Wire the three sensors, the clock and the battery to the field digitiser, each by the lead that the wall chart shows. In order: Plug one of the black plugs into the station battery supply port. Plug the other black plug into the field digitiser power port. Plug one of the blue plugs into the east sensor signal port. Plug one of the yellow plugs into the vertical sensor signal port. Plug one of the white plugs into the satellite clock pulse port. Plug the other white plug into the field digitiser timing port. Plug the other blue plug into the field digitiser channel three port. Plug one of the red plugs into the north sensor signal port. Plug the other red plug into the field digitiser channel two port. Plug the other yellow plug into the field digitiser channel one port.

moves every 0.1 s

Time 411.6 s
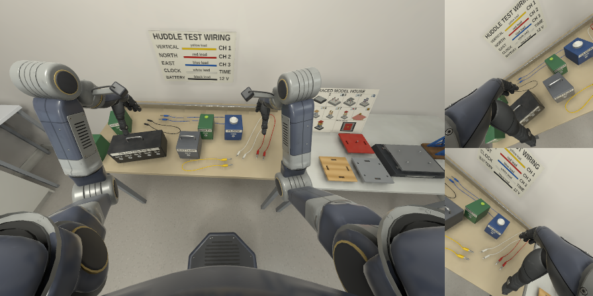C554 R539596358500600500498500600096t515488623i521606624m504606625r487607622l472604602e559612300 L424589350500600500502500400096t515512623i521394624m504394625r487393622l472396602e413605290

R501499499 L501499499
Rm500498500
Ri498500500m500481499r500489501l500498501
Ri496500500m500456485r500458494l502476507
Ri495500500m502445462r502436467l506446496
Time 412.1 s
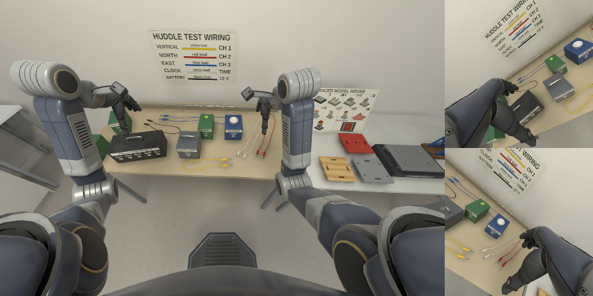C554 R540596358500600500498500600092t515488623i519606624m504585623r487591622l472598605e559611300 L424589351500600500502500400096t515512623i521394624m504394625r487393622l472396602e413605290

Rm502458456r503448447l507438468
Ri498500500m502481468r502476456l504462454
Rl502488462
Rm500499494l500500484
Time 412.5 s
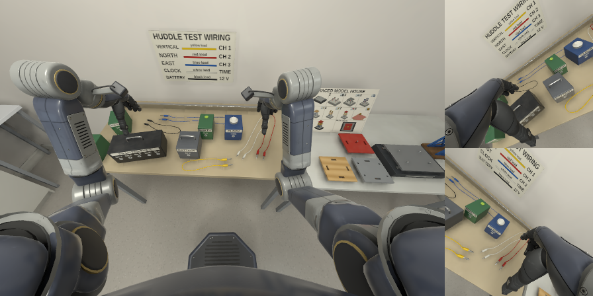C554 R540596358500600500498500600071t515488623i516605624m506543578r490540571l478539563e559611300 L424589351500600500502500400096t515512623i521394624m504394625r487393622l472396602e413605290

Rm500500496r500501495l501500495
Rr500500498 B501502500
Rm500500498r500500498 B504507501
Rr500500498l500500499 B507513503
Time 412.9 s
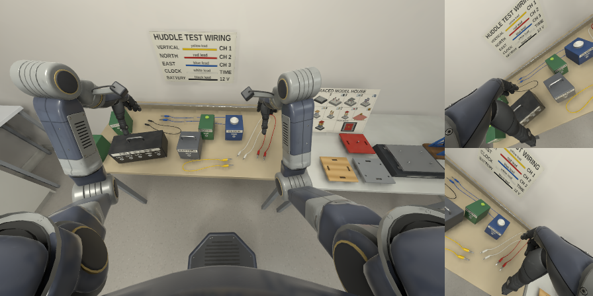C554 R539596359500600500498500600072t515488623i516605624m506543575r490540568l479539560e559612301 L424588351500600500502500400096t515512623i521394624m504394625r487393622l472396602e412605291

R497500500r500500498 L497501500 B510519505
B514526506
B517532507
B520538508
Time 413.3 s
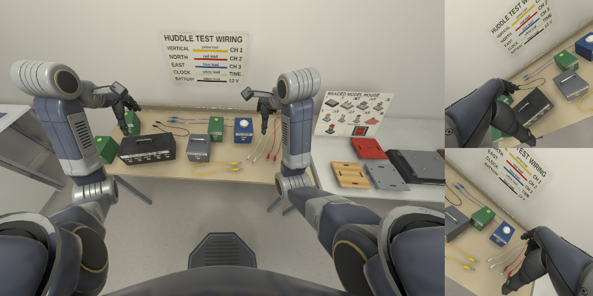C554 R539596359500600500498500600072t515488623i516605624m506543574r490540566l479539559e561612299 L424589351500600500502500400096t515512623i521394624m504394625r487393622l472396602e414605290

B522543509
B525547510
B527551511
B528554512
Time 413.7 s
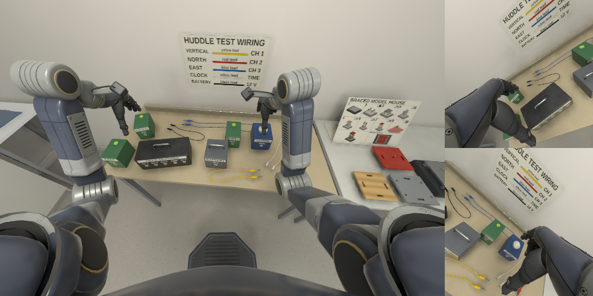C554 R539596358500600500498500600072t515488623i516605624m506543574r490540566l479539559e562612299 L424589351500600500502500400096t515512623i521394624m504394625r487393622l472396602e416605289

B529557513
B531559513
B532561513
B532562514
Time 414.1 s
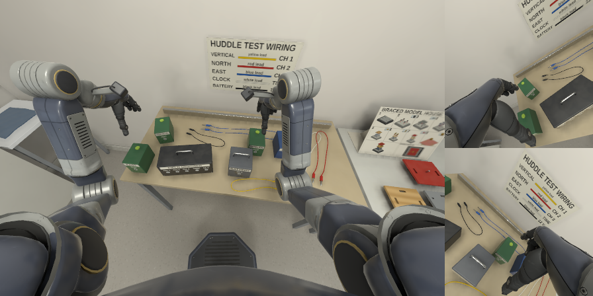C554 R539596358500600500498500600072t515488623i516605624m506543574r490540566l479539559e559612300 L424589351500600500502500400096t515512623i521394624m504394625r487393622l472396602e413605290

B532562514
B532561513
B532560513
B530558513
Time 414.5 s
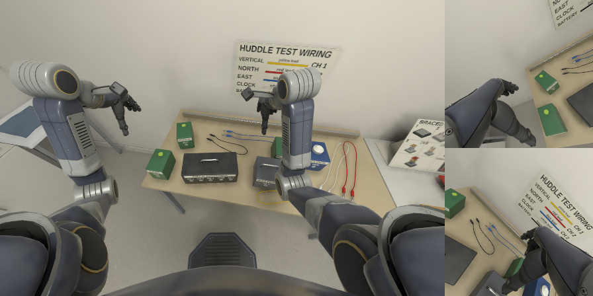C554 R539596358500600500498500600072t515488623i516605624m506543574r490540566l479539559e563612298 L424589350500600500502500400096t515512623i521394624m504394625r487393622l472396602e417605289

B529554512
B527551511
B525548510
B522543509
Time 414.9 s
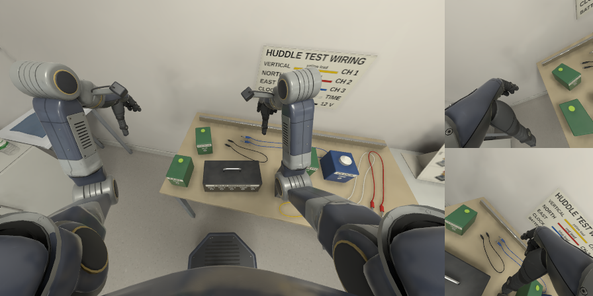C554 R540596358500600500498500600072t515488623i516605624m506543574r490540566l479539559e563611298 L424589350500600500502500400096t515512623i521394624m504394625r487393622l472396602e416605289

B520538509
B517532508
B514527506
B511521504
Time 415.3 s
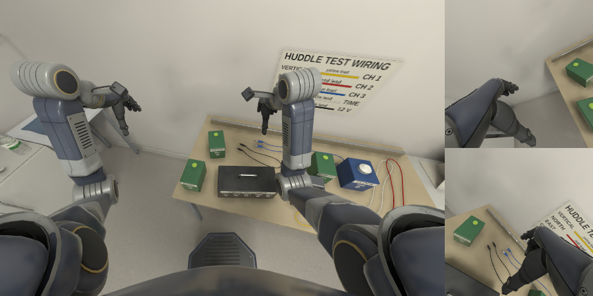C554 R540596358500600500498500600072t515488623i516605624m506543574r490540566l479539559e560612300 L424589350501600500502500400096t515512623i521394624m504394625r487393622l472396602e414605290

B508514503
B504507502
hold
hold
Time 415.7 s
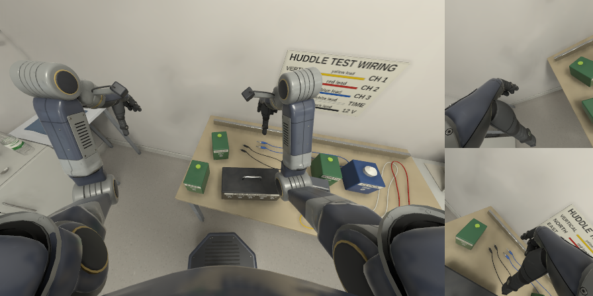C554 R540596358500600500498500600072t515488623i516605624m506543574r490540566l479539559e560612300 L424589350500600500502500400096t515512623i521394624m504394625r487393622l472396602e413605290

hold
hold
hold
hold
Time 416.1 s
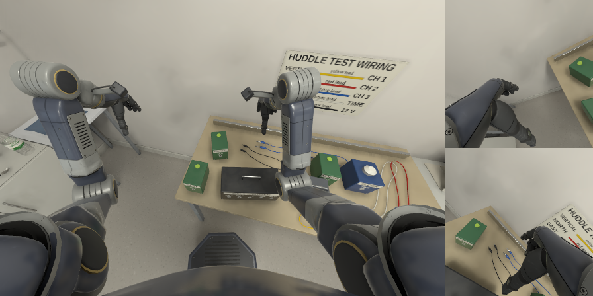C554 R539596358500600500498500600072t515488623i516605624m506543574r490540566l479539559e559612300 L424589351500600500502500400096t515512623i521394624m504394625r487393622l472396602e413605290

hold
hold
hold
R502509501500502502500t500507501i500493501 L501500492500500498500e496501495
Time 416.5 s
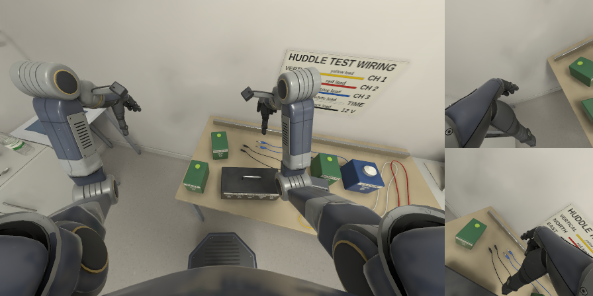C554 R539596358500600500498500600071t515488623i516605624m506543574r490540566l479539559e559612300 L424589350501600500502500400096t515512623i521394624m504394625r487393622l472396602e413605290

R501520504500504503500t500512501i500489501 L501501484500500495500e490503487
R501532506500506505500t500513501i500488501 L501502475500500492500e485505479
R502542509501508507500t500506500 L501503468500500490500e484508472
R503551511501510508500 L501504461500500488500e486511465
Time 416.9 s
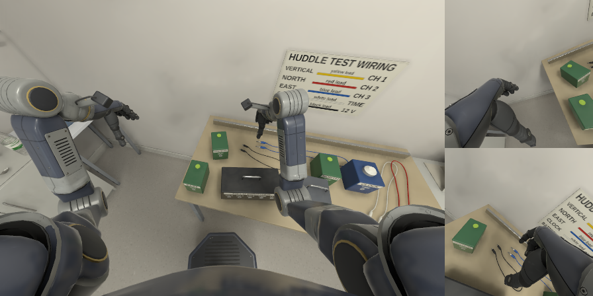C554 R540612362491600500509501600052t515501624i516592625m506543574r490540566l479539559e559619290 L425590338513599500502500400096t515512623i521394624m504394625r487393622l472396602e407607281

R504556512502512508500t500508501i500491501m500500499r500500499l500500499 L501504457500500486500e490513461
R504559513502512509500t500502500i500499500m501500500r500501500l501500500 L501504461500500487500e496513464
R503560514503512509500t500508500i500494500m500500499r500500499 L502504468500500489500e500511470
R504560515503512509500t500498499i500503499m500500501r500500501l500500501 L502503478500500492500e501508479
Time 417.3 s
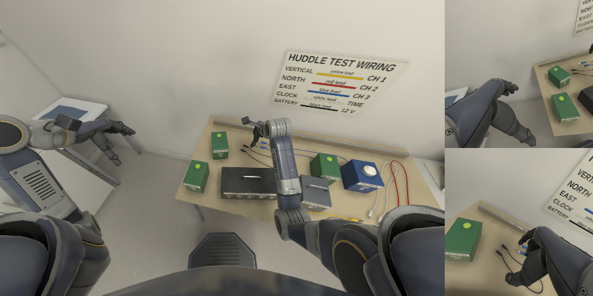C554 R540636369480598505525501597046t515505625i516588626m506543574r490540566l479539559e558627275 L426592325530595501502500400096t515512623i521394624m504394625r487393622l472396602e405613266

R503560514503512509500t500498500 L501501486500501495500e500505487
R503559514504512509500 L501500492
R503558513505512508500
R503551511505511507500r500500499
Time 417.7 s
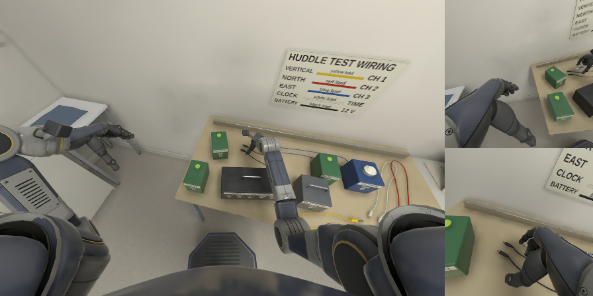C554 R541665376467593515543501590049t515503625i516590625m506543575r490540567l478539560e557629267 L426592321534594501502500400096t515512623i521394624m504394625r487393622l472396602e405614262

R502543509504509506500
R502530507503506504500
R501519505502504503500
R501509502
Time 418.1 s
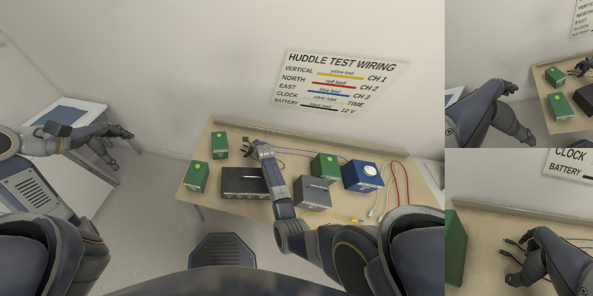C554 R541677379463591521550501586049t515503625i516590625m506543575r490540566l478539560e557629267 L426592321534594501502500400096t515512623i521394624m504394625r487393622l472396602e405614262

R501502500501501500500
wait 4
R501499499
L501499498
hold
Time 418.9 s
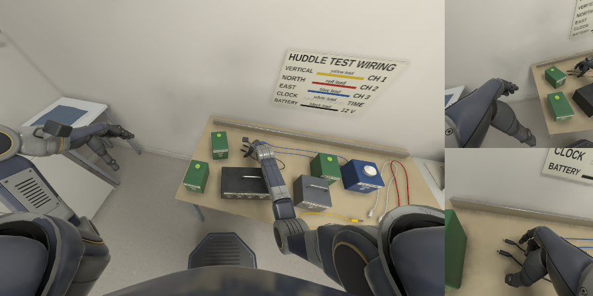C554 R541677379464591522551500586049t515503625i516590625m506543575r490540566l478539560e557629267 L426592321534594501502500400096t515512623i521394624m504394625r487393622l472396602e405614262

hold
hold
R494503501499500501500
R487507503497499502500
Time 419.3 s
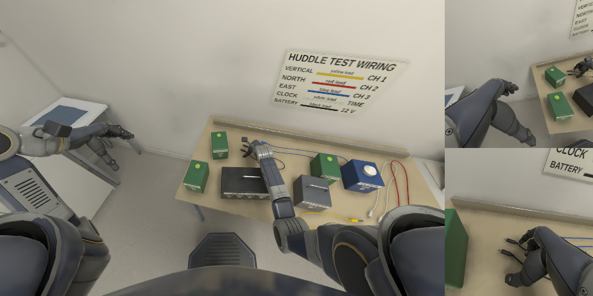C554 R539678380463591520551502586049t515503625i516590625m506543575r490540566l478539560e556629268 L426592320534594501502500400096t515512623i521394624m504394625r487393622l472396602e405614262

R484510504496499502500
R484512504496500502500
R490511502498500502500
R497510501
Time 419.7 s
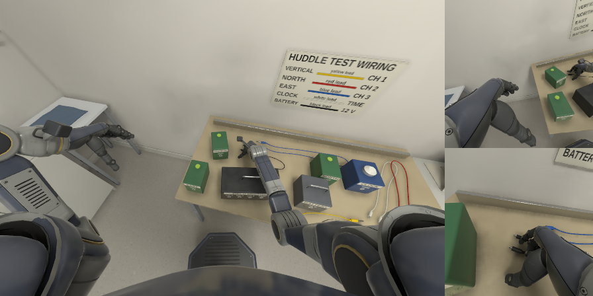C554 R534683381460590516550507586049t515503625i516590625m506543575r490540566l478539560e556628272 L426592320534594501502500400096t515512623i521394624m504394625r487393622l472396602e405614262

R502509502
R505506505
R506503507
R506501509i499500501
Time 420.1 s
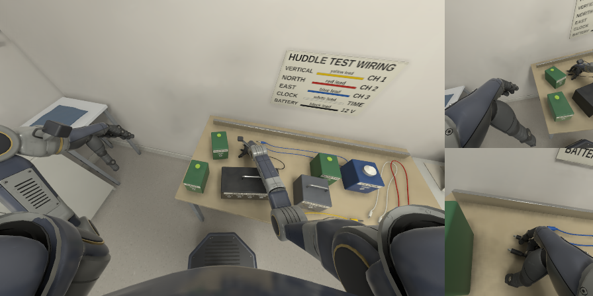C554 R535686384460590516550507586048t515503625i516589625m506543575r490540566l478539560e555627275 L426592320534594501502500400096t515512623i521394624m504394625r487393622l472396602e405614262

R507501509
R507501507i499502500
R505502504
Ri499504499
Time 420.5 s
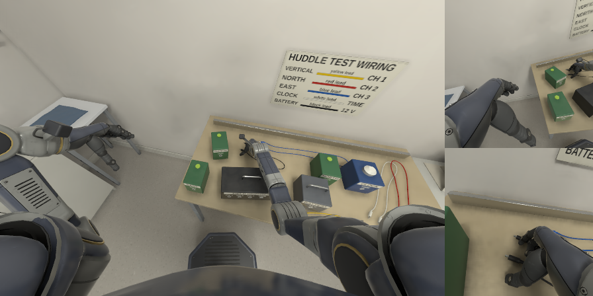C554 R537685387460590516550506586047t515503625i516587626m506543575r490540566l478539560e556625279 L426592321534594501502500400096t515512623i521394624m504394625r487393622l472396602e405614262

hold
Ri499504500
Ri499504500
hold
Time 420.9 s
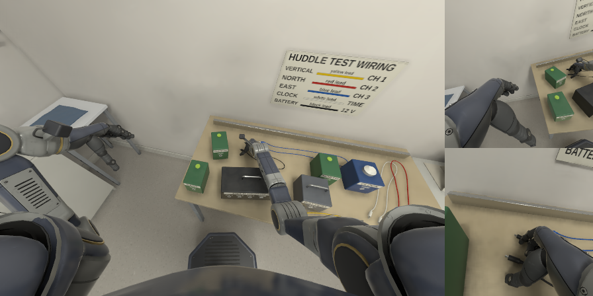C554 R537685388460590517550506586049t515503625i515590626m506543575r490540566l478539560e556625279 L426592321534594501502500400096t515512623i521394624m504394625r487393622l472396602e405614262

Rt500501499i499501498
R500502498t501506495i500491486
R500502498500500500500t501511486i501488482
R499500498501500499500t500511483i501489485
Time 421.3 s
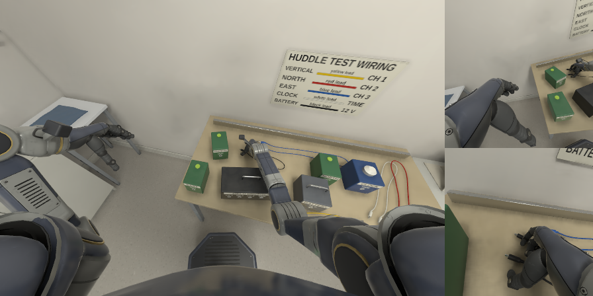C554 R537686387461590517550506586034t516513616i516579611m506543575r490540566l478539560e556625278 L426592320534594501502500400096t515512623i521394624m504394625r487393622l472396602e405614262

Rt500508487i501490494
R500499498502500499500t500510494i501489499
R500499498t501510498i501489500
R499499498501500500500t501510499i501495500
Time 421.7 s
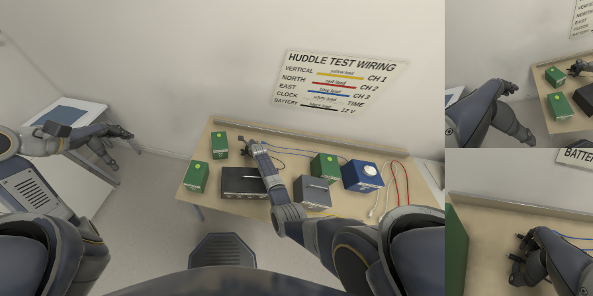C554 R536686387462591518550504586017t517524607i517567608m506543575r490540566l478539560e555626277 L426592320534594501502500400096t515512623i521394624m504394625r487393622l472396602e405614262

R499500498501500500500t500499499i500499499m500500499
R500500498502500499500t500502498i501494497m500500498r500501498l501501498
Rt500498500i500499500m500501500r500501500l501500500
R499499498501500499500t500502501m500500501r500500501
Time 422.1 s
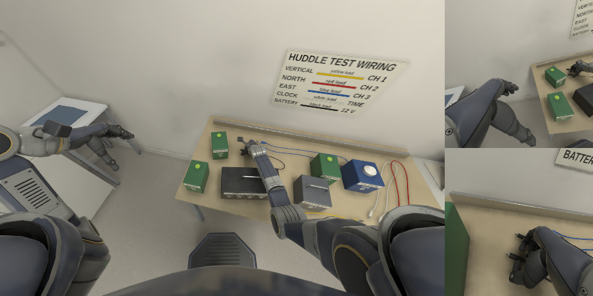C554 R536686386463591520550502586013t517526605i518564606m506543573r490541565l479539559e555626276 L426592320534594501502500400096t515512623i521394624m504394625r487393622l472396602e405614262

Rt500501500i500499500m500500501r500500501
R500503499501500500500t501508498i502492497m500500498r500500498l500501498
R501507499t500501500i500499500m500501500r500499500l500501500
R501508499t500501501i499503501m500500501r500500501
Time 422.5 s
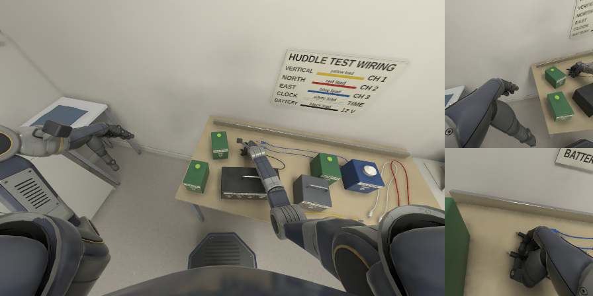C554 R536688386463591521550500587008t517529605i518562606m506544573r490540565l479540559e555626276 L426592320534594501502500400096t515512623i521394624m504394625r487393622l472396602e405614262

R500508499r500500501l500499501
R500507499
R501505499
R501503499
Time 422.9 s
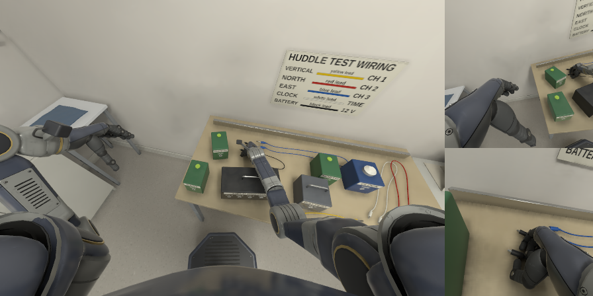C554 R536691387463590521550500587011t517529606i517566607m506543575r490540566l479539559e555626277 L426592320534594501502500400096t515512623i521394624m504394625r487393622l472396602e405614262

Rt500499500
hold
Rt500499501
Rt500502501i500498501
R501501498t500504501i500496501
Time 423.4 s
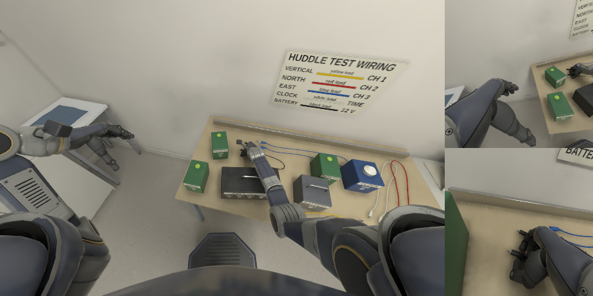C554 R536691387463590521550500587011t517528606i517565607m506543575r490540566l479539559e555626277 L426592321534594501502500400096t515512623i521394624m504394625r487393622l472396602e405614262

R501500498
Rt500504500i501495500
Ri501495500
Ri501495500
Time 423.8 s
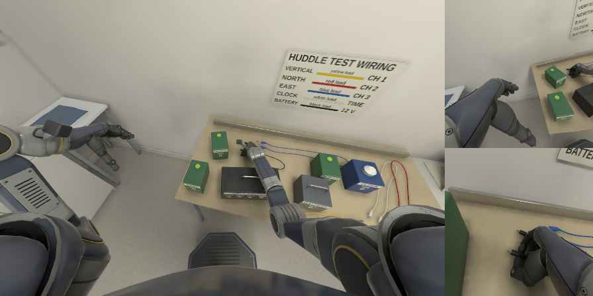C554 R536690387463591521550500586005t518533606i518561608m506543575r490540566l479539559e555626277 L426592320534594501502500400096t515512623i521394624m504394625r487393622l472396602e405614262

Rt499502500i500495500
Ri500499500
Rt500501498i500498498m500500499
Rt501505497i501495496m500500497r500500497l501501498
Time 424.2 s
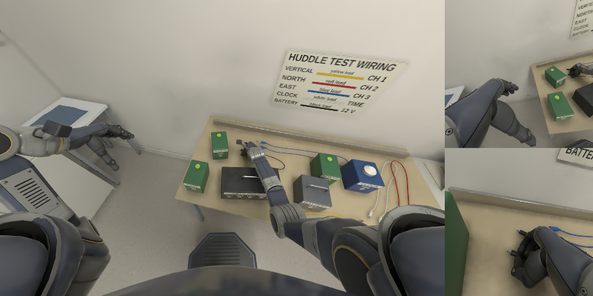C554 R536690386463591521550500586002t518534606i519558608m506543574r490540566l479539559e555626277 L426592320534594501502500400096t515512623i521394624m504394625r487393622l472396602e405614262

Rt501507496i502491495
Ri501493497m500500497r500500497l501501497
Rt500504499i500495499m500500497r500500497
R501497499t500503499i500497499m500500497r500500497l500500498
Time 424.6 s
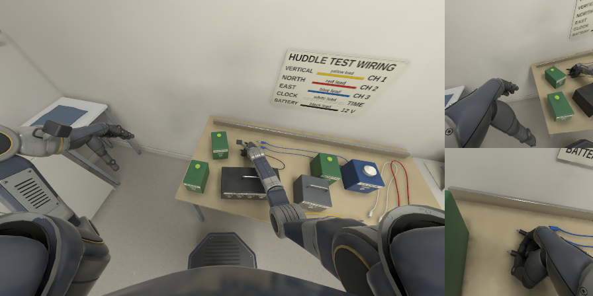C554 R536691386463591521550500586000t518535605i519556607m506543571r490540562l479540556e555626277 L426592320534594501502500400096t515512623i521394624m504394625r487393622l472396602e405614262

R501494499m500500497r500500497l500500498
R501492500m500500497r500500497l500500498
R501491500m500500497l500501498
R500487499
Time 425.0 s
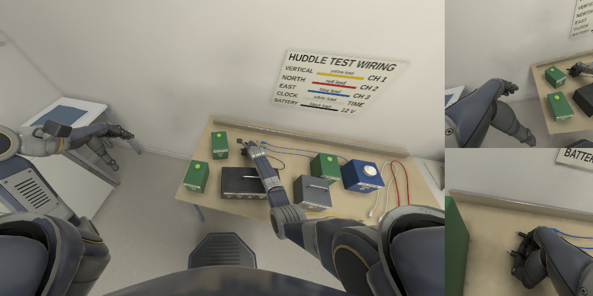C554 R536688386463591521550500586001t518534606i519556608m506544567r490540559l479540554e555626276 L426592320534594501502500400096t515512623i521394624m504394625r487393622l472396602e405614262

R500484499m500501497r500501498l500501498
R501484499
R501487499
R500492499r499502499
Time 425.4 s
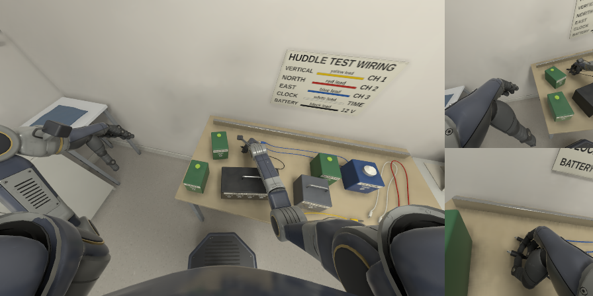C554 R536681386463591521550500586001t518534606i519556608m506544564r490541557l478541552e555627275 L426592320534594501502500400096t515512623i521394624m504394625r487393622l472396602e405614262

R500496499
hold
hold
R501492499500503500500
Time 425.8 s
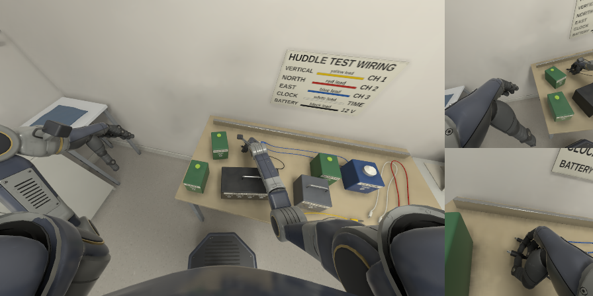C554 R536681386463591521550500586001t518534606i519556608m506545564r490542557l478541552e555627275 L426592320534594501502500400096t515512623i521394624m504394625r487393622l472396602e405614262

R501483499500507500500t500505497i501494497
R500472499500511500500t501507496i502493496
R500463499500514500500l500501499
R500454499500518500500t501509496i502491495m500501499r500501499
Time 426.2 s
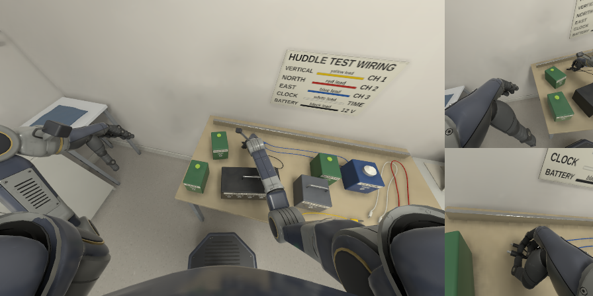C554 R536672386466591526561500579001t518535606i519556607m506544564r490543557l478541552e553627274 L426592320534594501502500400096t515512623i521394624m504394625r487393622l472396602e405614262

R500450499500520500500t501511495i501489494
R500455499500518500500t501513494i501488493
R500463499500515500500t502515492i502486492
R500473499500511500500t502516491i503485491
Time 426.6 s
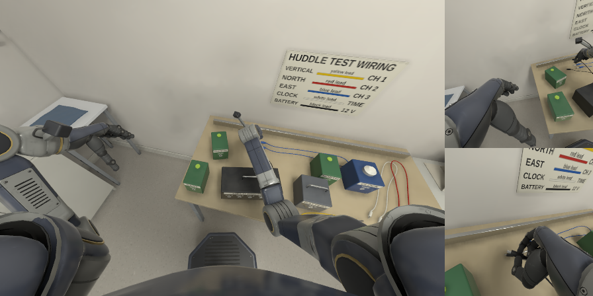C554 R536650386475590535582500557000t518535606i519556608m506545563r490543556l478542551e549625279 L426592320534594501502500400096t515512623i521394624m504394625r487393622l472396602e405614262

R500482499500507500500t502518489i503483489
R501491499t502516491i503485490
Rt501512494i502489493m500500499r500500499
Rt501508496i501492496l500500499
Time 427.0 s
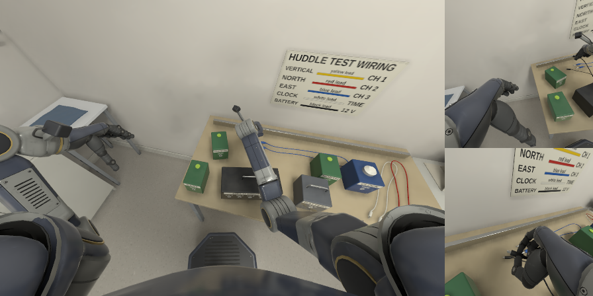C554 R536645386478590536585500552001t518535606i520556608m506545563r490543556l478542551e548624282 L426592320534594501502500400096t515512623i521394624m504394625r487393622l472396602e405614262

hold
hold
Rl501500500 B498500497
B490502485
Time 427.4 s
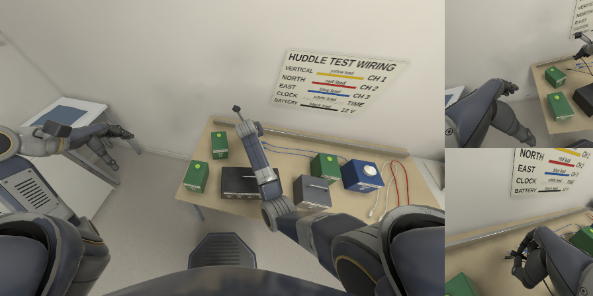C554 R536645386478590536585500552001t518535606i519556608m506545562r490543555l478542550e548624281 L426592320534594501502500400096t515512623i521394624m504394625r487393622l472396602e405614262

B477504468
B466506452
B460507443
B459508442
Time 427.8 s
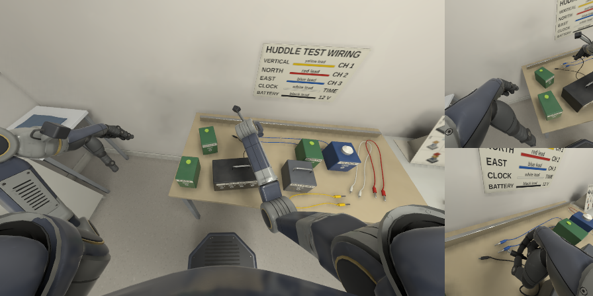C554 R536645385478590536585500552001t518535606i519556608m506545562r490543555l478542550e548624280 L426592319534594501502500400096t515512623i521394624m504394625r487393622l472396602e405614261

B462507447
B471505459
L499502505 B484503476
hold
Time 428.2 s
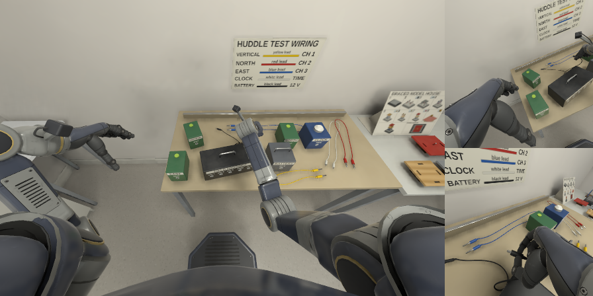C554 R536645388477590537585500552001t518535606i519556608m506545562r490543555l478542550e548624283 L426592321534594501502501400096t515512623i521394624m504394625r487393622l472396602e405614264

hold
R501501502
hold
hold
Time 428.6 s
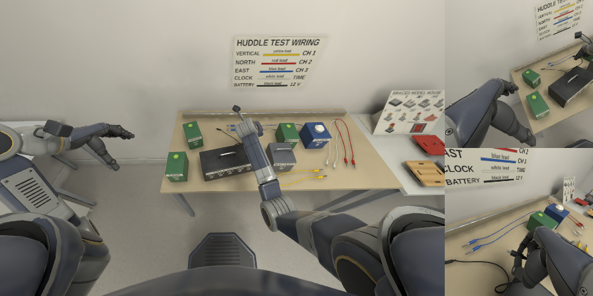C554 R536646386478591536585500552001t518535606i519556608m506545562r490543555l478542550e548624281 L426593320534594500501500400096t515512623i521394624m504394625r487393622l472396602e405614261

hold
hold
hold
hold
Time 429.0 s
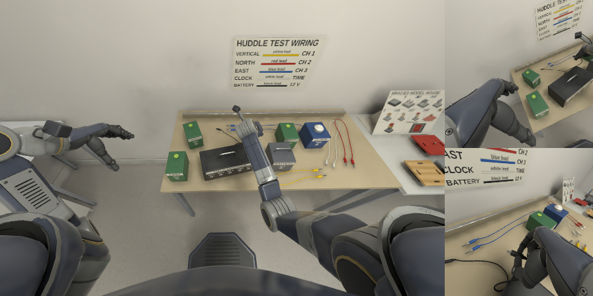C554 R536645387478590536585500552001t518535606i519556608m506545562r490543555l478542550e548624282 L426592321534594501502500400096t515512623i521394624m504394625r487393622l472396602e405614262

hold
hold
R502499498
R507503503500501500500
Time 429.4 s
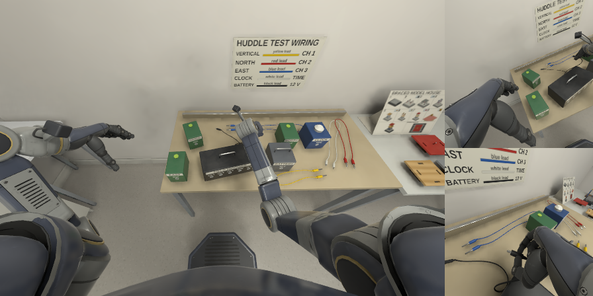C554 R536645386478590536585500552001t518535606i519556608m506545562r490543555l478542550e548624282 L426592320534594501502500400096t515512623i521394624m504394625r487393622l472396602e405614262

R515507509500502500500
R525511515500504500500
R533515515500506500500
R537517498500509500500t502509496i502491495m500500501r500500501l500500501
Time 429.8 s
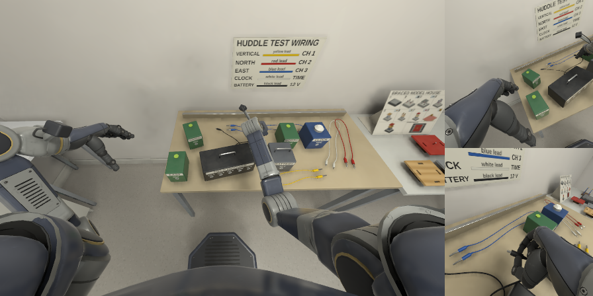C554 R546650392480591537588500547001t518535606i519556608m506545562r490543555l478542550e549622285 L426592320534594501502500400096t515512623i521394624m504394625r487393622l472396602e405614262

R536516476501512500500t502511494i502489493
R525510456501511500500t502510495i502490494
R511503444500509500500t501508496i500492495
R504500440500508500500t501511494i498490493
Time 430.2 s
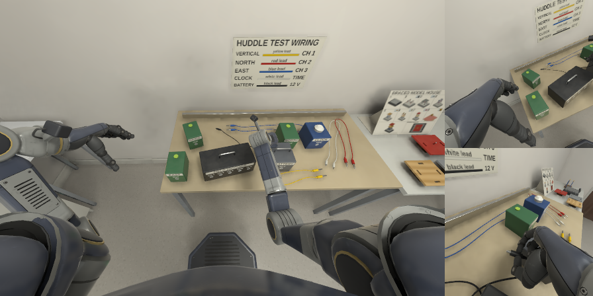C554 R557655376486590540595500532001t518535606i520556608m506545563r490543556l478542551e552628270 L426592320534594501502500400096t515512623i521394624m504394625r487393622l472396602e405614262

R502500440500508500500t501512494i501489493
R503500440499508500500t502514493i503487492
R504500440499507500500t502515491i503486490
R510500442499508500500t502517490i502484489
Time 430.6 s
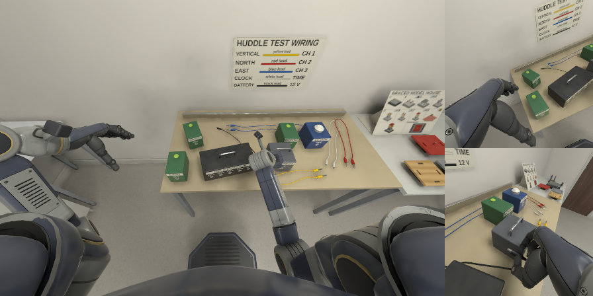C554 R559655350491590542598500521000t519535606i519556608m506545563r490543556l478542551e556631249 L426592321534594501502500400096t515512623i521394624m504394625r487393622l472396602e405614262

R518500446499508500500i504483488
R533501457500508500500
R546504471500509500500
R546517482499507500500t501516491i503485490r500500499
